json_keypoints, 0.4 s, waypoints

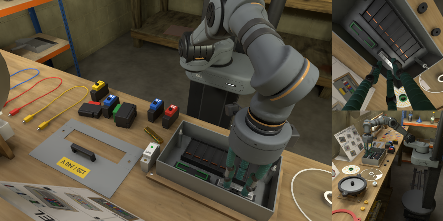R 587 230 916, 0 1 -100, -100 1 0, 34. Camera 933 198 1401, -68 -32 -66, -45 89 3
{"arm": {"points": [586.7, 229.5, 1036.2, 614.0, 230.1, 916.3, 560.1, 230.6, 916.1]}}

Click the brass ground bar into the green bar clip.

{"arm": {"points": [570.9, 180.3, 1092.3, 602.8, 177.8, 972.3, 538.9, 183.6, 972.4]}}
